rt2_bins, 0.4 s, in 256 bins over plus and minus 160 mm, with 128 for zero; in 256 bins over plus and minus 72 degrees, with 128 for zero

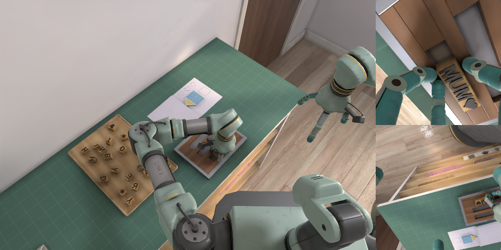R 423 -181 306, 0 0 -100, 0 100 0, 142, tips 0 -82 147, 71 41 147, -71 41 147. L 436 100 31, 0 0 -100, 67 74 0, 27, tips 0 43 147, 10 -6 147, -9 -5 147. Base. Camera -81 235 1046, 54 0 -84, 1 -100 1

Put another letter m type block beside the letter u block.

0 128 128 128 128 128 128 0 128 128 128 128 128 128 128 128 128 128 128 128 128 128 128 209 128 125 128 128 128 128 128 128 128 128 128 128
